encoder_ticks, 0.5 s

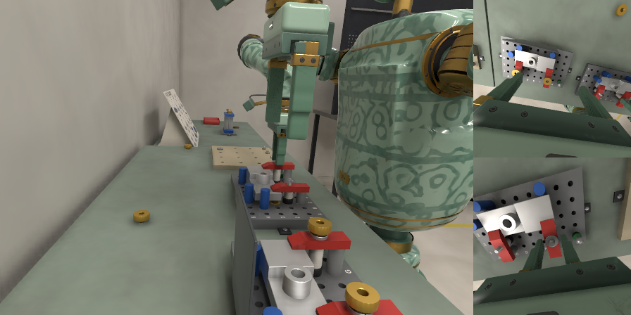R joints 108 16 -106 123 117 -88 131, 327 -25 77, -1 0 -100, 1 -100 0, 34. L joints 118 69 -93 113 149 -127 90, 420 343 224, -1 -1 -100, 0 -100 1, 110. Torso joints 308. Base. Camera 514 703 269, -10 -96 -25, -99 9 6
3276,2226,845,3450,3377,1046,3544,34,3395,2836,992,3335,3739,601,3075,110,308,0,0,2048

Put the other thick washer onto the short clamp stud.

3324,2273,866,3470,3440,1030,3513,41,3395,2834,992,3335,3740,601,3076,110,308,0,0,2048
